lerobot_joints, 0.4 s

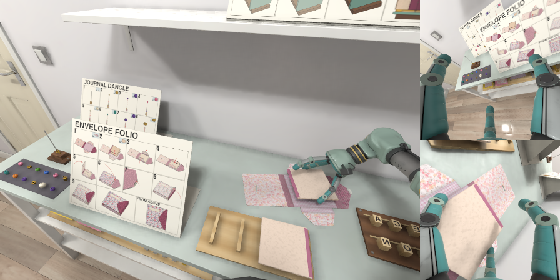R joints 57 55 -54 51 151 -104 -1, 541 -397 73, 11 73 -68, 91 20 36, 141, tips 0 -86 144, 56 32 149, -72 43 145. L joints 135 24 103 140 48 130 49, 339 451 296, 89 -17 -42, -21 -98 -5, 142, tips 0 82 147, 71 -41 147, -71 -41 147. Torso joints 380. Base. Camera 111 -9 607, 78 -8 -62, -10 -100 0
{"right_j1.pos": 57.1, "right_j2.pos": 54.6, "right_j3.pos": -54.4, "right_j4.pos": 51.1, "right_j5.pos": 151.1, "right_j6.pos": -104.0, "right_j7.pos": -1.1, "right_grip.pos": 99, "right_thumb_x.pos": 0.0, "right_thumb_y.pos": -86.4, "right_thumb_z.pos": 144.1, "right_index_x.pos": 56.4, "right_index_y.pos": 32.5, "right_index_z.pos": 148.9, "right_middle_x.pos": -72.4, "right_middle_y.pos": 43.3, "right_middle_z.pos": 145.3, "left_j1.pos": 135.2, "left_j2.pos": 23.7, "left_j3.pos": 102.8, "left_j4.pos": 139.9, "left_j5.pos": 48.3, "left_j6.pos": 130.2, "left_j7.pos": 48.7, "left_grip.pos": 100, "left_thumb_x.pos": 0.0, "left_thumb_y.pos": 82.0, "left_thumb_z.pos": 146.6, "left_index_x.pos": 71.1, "left_index_y.pos": -41.1, "left_index_z.pos": 146.5, "left_middle_x.pos": -71.1, "left_middle_y.pos": -41.0, "left_middle_z.pos": 146.5, "t1.pos": 379.7, "forward.pos": 0.0, "left.pos": 0.0, "turn_left.pos": 0.0}

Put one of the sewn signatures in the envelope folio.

{"right_j1.pos": 53.0, "right_j2.pos": 50.4, "right_j3.pos": -47.0, "right_j4.pos": 42.5, "right_j5.pos": 150.8, "right_j6.pos": -108.7, "right_j7.pos": -5.4, "right_grip.pos": 91, "right_thumb_x.pos": 0.0, "right_thumb_y.pos": -83.7, "right_thumb_z.pos": 145.1, "right_index_x.pos": 58.8, "right_index_y.pos": 33.4, "right_index_z.pos": 147.9, "right_middle_x.pos": -71.1, "right_middle_y.pos": 40.2, "right_middle_z.pos": 146.1, "left_j1.pos": 135.3, "left_j2.pos": 23.7, "left_j3.pos": 102.8, "left_j4.pos": 139.9, "left_j5.pos": 48.2, "left_j6.pos": 130.2, "left_j7.pos": 48.7, "left_grip.pos": 100, "left_thumb_x.pos": 0.0, "left_thumb_y.pos": 82.0, "left_thumb_z.pos": 146.6, "left_index_x.pos": 71.1, "left_index_y.pos": -41.1, "left_index_z.pos": 146.5, "left_middle_x.pos": -71.1, "left_middle_y.pos": -41.0, "left_middle_z.pos": 146.5, "t1.pos": 379.5, "forward.pos": 0.0, "left.pos": 0.0, "turn_left.pos": 0.0}
